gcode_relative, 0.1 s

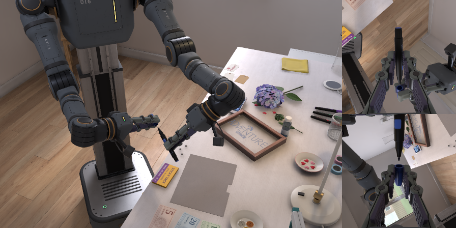R 539 57 333, -26 91 -31, -28 -38 -88, 13. L 630 89 306, -17 -68 -71, 35 -72 60, 13. Camera 1327 -172 990, -74 28 -61, 35 94 -1

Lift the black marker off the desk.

T1 G91 G1 X4.8 Y1.4 Z-1.0 A0.3 B-0.7 C0.1 S0.1
T2 G91 G1 X0.0 Y0.0 Z0.0 A0.0 B0.0 C0.0 S0.3
